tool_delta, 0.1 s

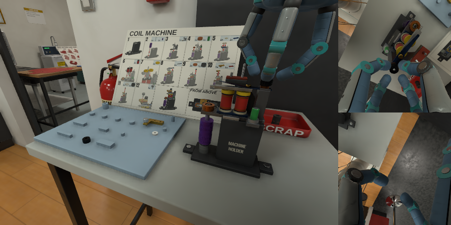R 345 -30 121, 0 100 0, 75 -1 -67, 30, tips 0 -21 111, 94 0 111, 0 22 111, -93 0 111. L 147 35 231, -4 100 6, -84 -7 54, 21, tips 0 17 123, 17 0 123, 0 -17 123, -17 0 123. Base. Head 22 24. Camera 215, 0 41 91, 100 0 0

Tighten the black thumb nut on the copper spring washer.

R500500500500500500499t500500500i503500497m500500500r497500497 L500499507500500480501i500500500r500500500 B500500500
